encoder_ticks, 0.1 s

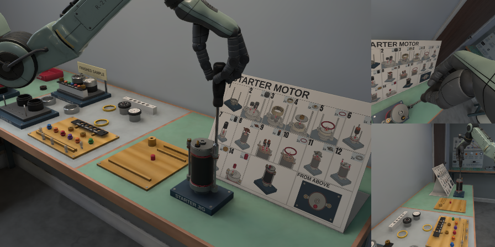R joints -8 34 97 -4 -94 6, 736 101 331, -1 1 -100, 100 1 -1, 18, tips 19 47 149, 28 80 152, 6 88 150, -16 63 143. Torso joints 829. Base. Camera 764 -689 580, -10 90 -42, 99 11 -1
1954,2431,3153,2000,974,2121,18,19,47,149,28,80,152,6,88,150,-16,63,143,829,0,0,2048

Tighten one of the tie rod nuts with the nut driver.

1897,2450,3117,1826,945,2342,3,20,58,145,28,77,151,6,82,149,-16,63,143,829,0,0,2048
